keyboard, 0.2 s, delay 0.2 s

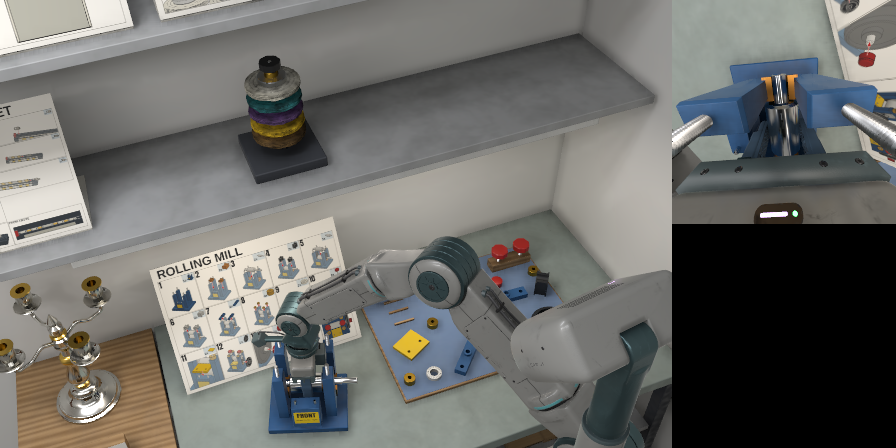R -147 1345 955, 0 100 0, -1 0 100, 41. Base. Camera 1417, -4 68 73, 100 6 0

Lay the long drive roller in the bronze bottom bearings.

> z15
